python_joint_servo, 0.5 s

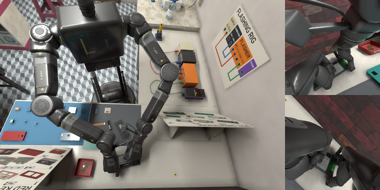R joints 73 13 -86 59 41 -62 65, 648 -68 -2, 0 -1 -100, 99 -11 0, 29, tips 16 17 107, 16 78 108, 7 43 74, -10 40 66, -22 39 60. L joints 80 20 -109 66 42 -8 77, 637 -12 16, 13 -48 -87, -90 31 -31, 0, tips 21 -44 80, 17 -47 124, 6 -43 74, -10 -41 67, -22 -38 60. Torso joints 318. Base. Camera 632 16 825, -38 21 -90, 31 95 9
right.servo_j([1.277, 0.222, -1.501, 1.036, 0.717, -1.079, 1.133])
right.gripper.move(0.029)
right.move_thumb(0.016, 0.017, 0.107)
right.move_index(0.016, 0.078, 0.108)
right.move_middle(0.007, 0.043, 0.074)
right.move_ring(-0.010, 0.040, 0.066)
right.move_little(-0.022, 0.039, 0.060)
left.servo_j([1.391, 0.344, -1.898, 1.146, 0.735, -0.139, 1.346])
left.gripper.move(0.000)
left.move_thumb(0.021, -0.044, 0.080)
left.move_index(0.017, -0.047, 0.124)
left.move_middle(0.006, -0.043, 0.074)
left.move_ring(-0.010, -0.041, 0.067)
left.move_little(-0.022, -0.038, 0.060)
torso.move(0.318)
base.move(0.000, 0.000, 0.000)

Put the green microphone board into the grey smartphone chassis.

right.servo_j([1.276, 0.217, -1.501, 1.030, 0.718, -1.078, 1.132])
right.gripper.move(0.013)
right.move_thumb(0.016, 0.021, 0.106)
right.move_index(0.017, 0.072, 0.106)
right.move_middle(0.007, 0.043, 0.069)
right.move_ring(-0.010, 0.040, 0.061)
right.move_little(-0.020, 0.039, 0.055)
left.servo_j([1.386, 0.340, -1.904, 1.139, 0.737, -0.139, 1.346])
left.move_thumb(0.022, -0.045, 0.081)
left.move_index(0.017, -0.048, 0.125)
left.move_ring(-0.010, -0.040, 0.067)
